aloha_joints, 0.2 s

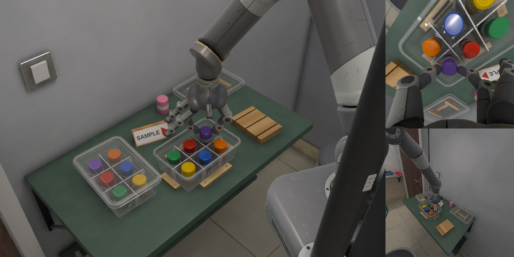R joints -9 32 15 115 -25 36 -47, 529 189 85, 6 2 -100, 29 96 4, 36, tips 0 -32 176, 30 114 165, 0 28 178, -30 115 165. Torso joints 849. Base. Camera -369 475 930, 72 -20 -67, -28 -96 -2
[-0.162, 0.563, 0.265, 2.000, -0.444, 0.637, -0.819, 0.24, 0.000, -0.032, 0.176, 0.030, 0.114, 0.165, 0.000, 0.028, 0.178, -0.030, 0.115, 0.165, 0.849, 0.000, 0.000, 0.000]

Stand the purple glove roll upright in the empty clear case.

[-0.167, 0.578, 0.259, 1.999, -0.447, 0.620, -0.809, 0.14, 0.000, -0.030, 0.175, 0.030, 0.114, 0.165, 0.000, 0.026, 0.178, -0.030, 0.115, 0.165, 0.849, 0.000, 0.000, 0.000]
